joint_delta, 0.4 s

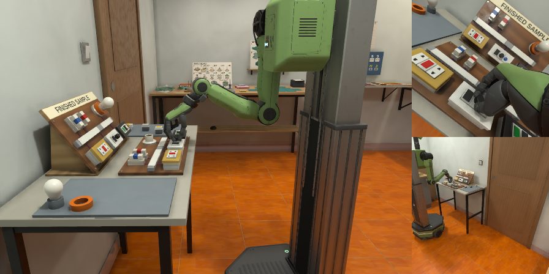R joints -4 -2 123 -82 1, 439 -140 869, -1 4 -100, 100 -1 -1, 9, tips 13 34 124, 24 57 125, 6 59 125, -10 44 55. Torso joints 750. Base. Camera 477 980 1200, -13 -95 -28, -99 14 -1

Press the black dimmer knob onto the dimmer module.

R504504495497505491t504514495i498492497m500496498r500500500 B500500500
